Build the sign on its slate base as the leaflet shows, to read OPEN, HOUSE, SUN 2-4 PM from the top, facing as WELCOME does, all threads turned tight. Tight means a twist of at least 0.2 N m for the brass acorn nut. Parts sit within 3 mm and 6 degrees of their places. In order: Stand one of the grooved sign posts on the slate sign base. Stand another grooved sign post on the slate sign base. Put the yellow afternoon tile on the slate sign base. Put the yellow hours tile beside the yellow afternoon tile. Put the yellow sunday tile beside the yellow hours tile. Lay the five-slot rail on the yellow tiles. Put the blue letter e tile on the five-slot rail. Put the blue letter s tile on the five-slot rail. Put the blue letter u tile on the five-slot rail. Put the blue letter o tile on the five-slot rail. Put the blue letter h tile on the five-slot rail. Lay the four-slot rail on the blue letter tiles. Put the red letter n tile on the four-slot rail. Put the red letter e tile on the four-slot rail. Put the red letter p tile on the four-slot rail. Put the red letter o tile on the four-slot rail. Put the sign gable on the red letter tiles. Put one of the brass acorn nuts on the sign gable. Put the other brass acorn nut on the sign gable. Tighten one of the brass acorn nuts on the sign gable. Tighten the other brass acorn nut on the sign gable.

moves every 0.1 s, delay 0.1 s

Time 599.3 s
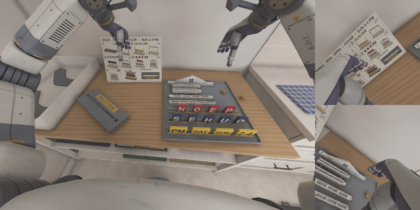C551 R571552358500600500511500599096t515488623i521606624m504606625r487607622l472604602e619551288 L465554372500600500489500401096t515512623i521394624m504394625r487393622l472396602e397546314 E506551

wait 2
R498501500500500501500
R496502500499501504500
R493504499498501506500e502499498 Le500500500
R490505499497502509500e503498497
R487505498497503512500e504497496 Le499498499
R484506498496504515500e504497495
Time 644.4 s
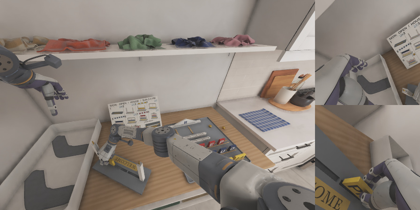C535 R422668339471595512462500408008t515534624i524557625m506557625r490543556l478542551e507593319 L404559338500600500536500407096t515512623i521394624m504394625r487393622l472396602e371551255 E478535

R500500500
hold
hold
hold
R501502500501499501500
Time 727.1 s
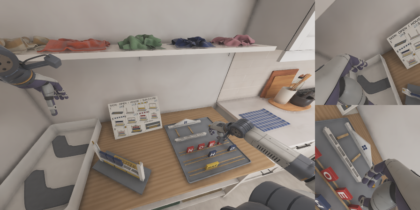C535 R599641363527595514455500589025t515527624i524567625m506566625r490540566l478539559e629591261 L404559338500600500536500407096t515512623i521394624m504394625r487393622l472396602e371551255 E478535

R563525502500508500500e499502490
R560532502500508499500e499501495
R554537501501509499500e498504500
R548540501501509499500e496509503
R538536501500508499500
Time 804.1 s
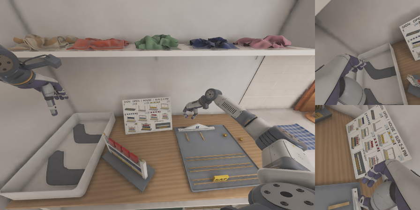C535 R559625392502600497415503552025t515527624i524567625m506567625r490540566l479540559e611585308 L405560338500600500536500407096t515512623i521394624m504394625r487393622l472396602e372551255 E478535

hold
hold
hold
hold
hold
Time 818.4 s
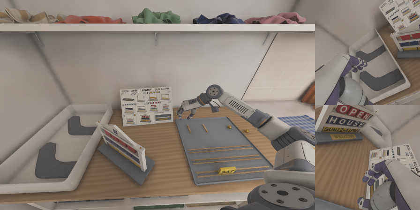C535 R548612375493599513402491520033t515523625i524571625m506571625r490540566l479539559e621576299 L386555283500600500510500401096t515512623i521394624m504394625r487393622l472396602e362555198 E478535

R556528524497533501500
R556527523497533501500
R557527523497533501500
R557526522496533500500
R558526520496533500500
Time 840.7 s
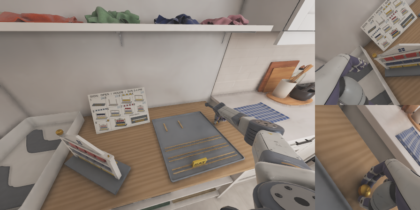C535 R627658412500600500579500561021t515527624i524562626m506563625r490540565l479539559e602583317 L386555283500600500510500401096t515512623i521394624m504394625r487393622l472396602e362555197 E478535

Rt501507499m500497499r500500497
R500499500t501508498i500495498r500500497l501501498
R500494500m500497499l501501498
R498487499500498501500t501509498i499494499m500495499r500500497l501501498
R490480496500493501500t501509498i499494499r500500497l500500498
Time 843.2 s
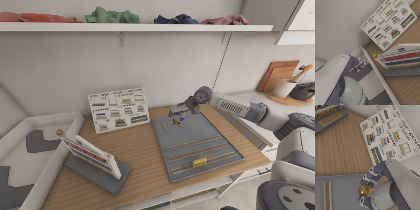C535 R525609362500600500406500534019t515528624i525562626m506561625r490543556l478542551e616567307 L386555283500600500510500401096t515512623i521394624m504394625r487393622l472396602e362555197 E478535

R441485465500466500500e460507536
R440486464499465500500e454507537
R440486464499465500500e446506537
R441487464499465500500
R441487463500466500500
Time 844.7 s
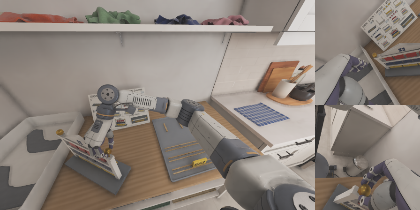C535 R450598310500600500462500408019t515528624i524562626m506561625r490543556l478542551e534571337 L386555283500600500510500401096t515512623i521394624m504394625r487393622l472396602e362555197 E478535

hold
hold
hold
hold
hold
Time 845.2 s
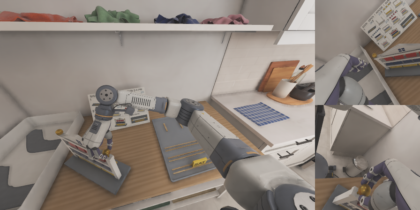C535 R450597310500600500461500408019t515528624i524562626m506561625r490543556l478542551e534570337 L386554283500600500510500401096t515512623i521394624m504394625r487393622l472396602e362555197 E478535

R500499500
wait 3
R501503500498499500500
R502506500497499501500
R502506500
R501505500499500501500
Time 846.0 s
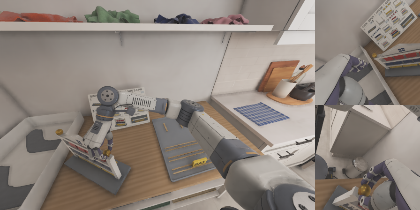C535 R450599310499600497462497408019t515528624i524562626m506561625r490543556l478542551e534572337 L386554283500600500510500401096t515512623i521394624m504394625r487393622l472396602e362555197 E478535

R500506500
R500507500
R500505500
hold
hold
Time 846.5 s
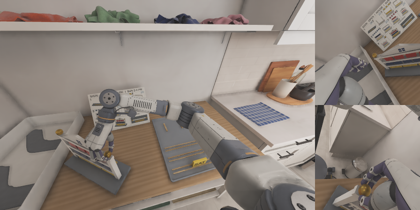C535 R450601310499600497462497408019t515528624i524562626m506561625r490543556l478542551e535574336 L386554283500600500510500401096t515512623i521394624m504394625r487393622l472396602e362555197 E478535

R500501500499520499500
R499501501499541498500
R500501501499554498500
R501501501499555499500
R500501500499554499500t503512497i498491497m501496498
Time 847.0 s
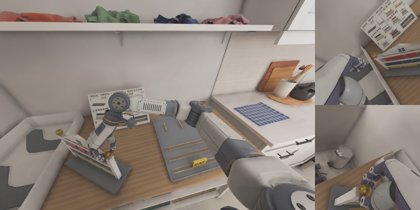C535 R450601310499600497416498447018t514528624i524561626m506561625r490543556l478542551e547573338 L386554283500600500510500401096t515512623i521394624m504394625r487393622l472396602e362555197 E478535

R499501500499552499500
R499501500499552499500
R500501500499552499500
R500501500499554498500
R499501500499553498500
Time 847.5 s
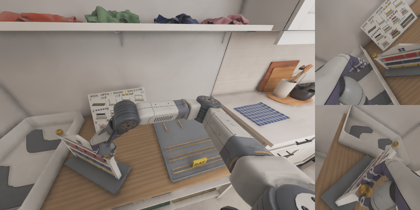C535 R450601310498600496402499522019t514528624i524561625m507561625r490543556l478542551e551568339 L386554283500600500510500401096t515512623i521394624m504394625r487393622l472396602e362555197 E478535

R499501501500539499500
R499501500
R500501500500505499500
hold
Rt504512497m499497499
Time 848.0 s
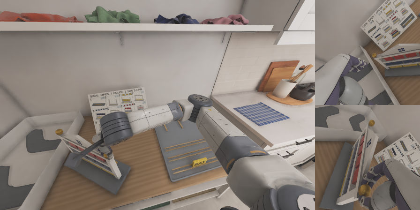C535 R450601310498600497421500561019t514527624i524561625m507561625r490543556l478542551e542566339 L386554283500600500510500401096t515512623i521394624m504394625r487393622l472396602e362555198 E478535

hold
hold
hold
Li501500500r500505501
Lm501500500r500528499l501515506
Li502500500m502500500r501560478l505546502
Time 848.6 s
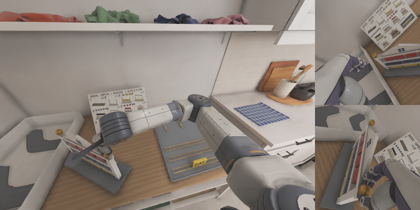C535 R450601310498600497421501561019t515527624i524561625m506561625r490543556l478542551e542566339 L386554283500600500510500401096t515512623i522395624m504394625r488397622l472396602e362555197 E478535

Lr502558452l507563477
Lr504534448l506547454
Ll503518458
Ll500500480
Lr500499497l501500496
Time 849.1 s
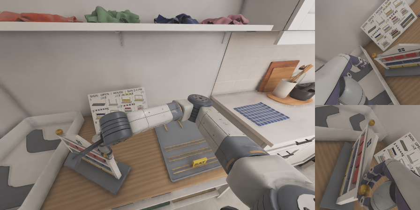C535 R450601310498600497421501561019t515527624i524561625m506561625r490543556l478542551e542566339 L386554283500600500510500401096t515512623i523394624m506394625r490460569l479462567e362555197 E478535

L500502503500499500500t500491501i501512501m500509500l501500497
L499507510500495500500t500488501i501515501m500512500r500500499
L498514521500492500500t500487501i500513500m500512500
L496523533500490500500t500488500i500511500m500512500
L495531544500489500500t500487500i500512500m500512500
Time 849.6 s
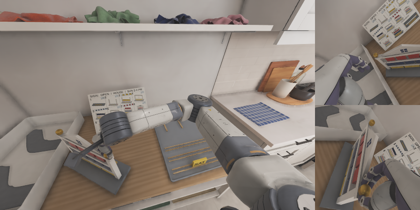C535 R450601310498600497421501561019t515527624i524561625m506561625r490543556l478542551e542566339 L386557287500600500516500401079t515501624i524409625m506405625r490460566l479461560e362555200 E478535

L494536550500487500500t500488500i500512500m500512500
L494537553500484500500t500488500i500511500m500512500
L494536554500479500500t500490500i500505500m500511500e500509546
L494536555501475501500t500497500i500504500m500505500
L493536555501473501500t500498500m500503500
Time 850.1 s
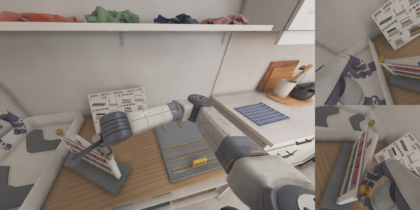C535 R450602310498600497421501561019t515527624i524561625m506561625r490543556l478542551e542566339 L383575312501600499543499410041t515482624i524425625m506425625r490460566l479461560e361560224 E478535

L494536553500474501500
L494534550500477500500t501490498i499505499m500506498r500500498l500499499
L495531542501482501500t500498500i500502500m500501500r500499500l500499500
Rt502512497m501498500 L496524531501488501500i500499500r500500501
L497516519501493501500r500500501l500500501
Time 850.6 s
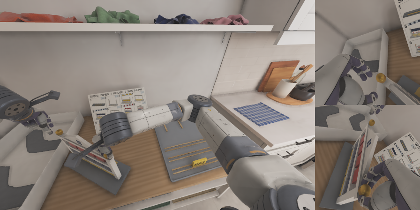C535 R450602310498600497421501561019t515527624i524561625m506561625r490543556l478542551e542566338 L381590334501600499572499430031t516476624i523430625m506429624r490460565l479461559e366566243 E478535

hold
L499502502
L500500500500500500500
hold
Rt502510498i499493498
R501500500501501499500t501504499i499497499m500499500 L499503500
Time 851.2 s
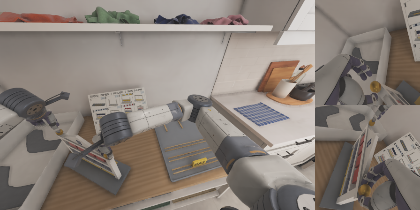C535 R450602310498600497421501561019t515527624i524561625m507561625r490543556l478542551e542567339 L380594339500600500576500435037t515479624i524427625m506428625r490460566l478461560e368568248 E478535

R501500498503503498500t500499500i500501500m500501500 L498506500
R500500498503503499500t500497500i500503500m500503500 L498510500
Rt500495500i500504500m500505500 L499512500
R500500500501495500500t500493500i500510500m500510500r500498504l500498503 L500512500
R501500500500487500500t500497500i500507500m500507500r500499503l500499503 L501510500t500496500i500503500m500504500
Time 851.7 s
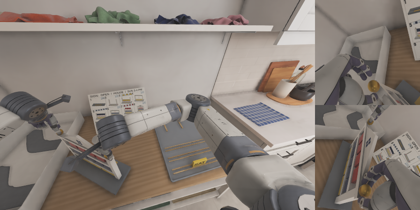C535 R450602310500600500421500562030t515522624i524567626m507567625r490543557l478542551e540566339 L380599339500600500576500435037t515479624i524427625m506428625r490460566l478461560e368570247 E478535

R501500500500471499500r500498507l501498506 L500507500t500494500i500511500m500510500
R501500500500455499500t500502500r500500504l500500504e529498502 L500505500i500510500m500505500
R500500501500447500500r500500504l500500503e531481503 L500503500t500495500i500505500m500505500
R500499501499447501500r500500502l500500502e522476502 Lt500496500i500502500m500503500
R499498501499450501500r500500502 Lt500495500i500501500
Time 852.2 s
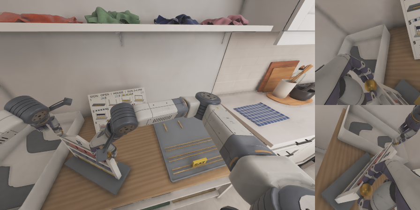C535 R450602310501600500400501498034t515522624i524571626m507571625r490541564l478540557e551561339 L380601339500600500576500435022t515473625i524436625m506436626r490460566l478461560e368571247 E478535

R499499500499451501500 Lt500491498i499505499m500504498r500500499l500500499
R499500500499451501500r500499501l501500501 Lt502479493i498512496m500510495r500500497l500500497
R499501501500447500500r500499501 Lt503473490i498515495m500513494l501500497
R499500501500442500500l500499501 Lt502479492i498512496m500511495r500500497
R499500500500439500500r500500501l500499501 Lt501482493i498510496m500510496r500500497l501499498
